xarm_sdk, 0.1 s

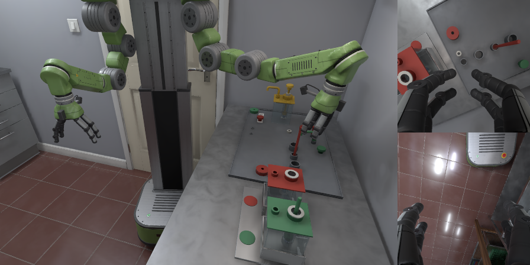R 374 -265 972, 0 0 -100, 0 100 0, 126, tips 18 -74 147, 18 74 147, -18 74 147, -18 -74 147. L 417 598 1038, -9 -12 -99, -74 67 -2, 24, tips 19 20 147, 18 -20 147, -18 -20 147, -18 20 147. Base. Camera 1124 243 1454, -85 -4 -52, -4 100 -1
right.set_servo_cartesian([373.9, -264.8, 972.2, -179.9, -0.1, 180.0])
right.set_gripper_position(850)
right.move_thumb(18.4, -73.8, 146.7)
right.move_index(18.4, 73.6, 146.7)
right.move_middle(-18.4, 73.6, 146.7)
right.move_ring(-18.4, -73.6, 146.7)
left.set_servo_cartesian([416.6, 597.6, 1037.6, -179.1, -8.3, -132.3])
left.set_gripper_position(161)
left.move_thumb(18.5, 19.7, 146.8)
left.move_index(18.4, -20.2, 146.8)
left.move_middle(-18.4, -20.0, 146.6)
left.move_ring(-18.4, 20.1, 146.6)
base.move(0.0, 0.0, 0.0)

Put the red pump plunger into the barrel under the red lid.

right.set_servo_cartesian([373.2, -265.2, 972.3, -179.9, -0.1, 180.0])
left.set_servo_cartesian([378.9, 601.9, 1027.5, -172.3, -6.7, -111.2])
left.set_gripper_position(160)
left.move_thumb(18.5, 19.5, 146.8)
left.move_index(18.4, -20.3, 146.7)
left.move_middle(-18.4, -20.1, 146.5)
left.move_ring(-18.4, 20.2, 146.6)
